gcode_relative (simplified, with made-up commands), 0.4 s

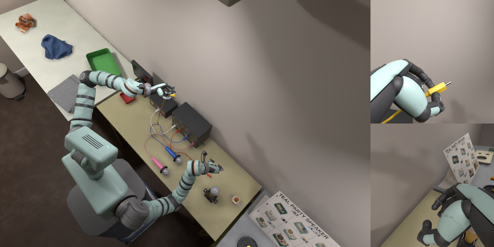R 534 -290 294, 66 30 -69, 26 -95 -16, 13, tips 14 21 90, 14 58 92, 5 36 63. L 496 42 607, 24 -94 -25, -97 -26 4, 2, tips 15 -29 90, 15 -48 91, 5 -38 53. Base. Camera 95 -418 1464, 36 32 -88, 74 -66 6

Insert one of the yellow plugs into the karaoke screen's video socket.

T1 G91 G1 X0.0 Y-2.5 Z-0.7 A0.0 B0.0 C0.0 S13.8
T2 G91 G1 X0.1 Y-3.3 Z0.1 A0.0 B0.0 C0.0 S0.0
M100 (base) -2.8 24.3 1.1
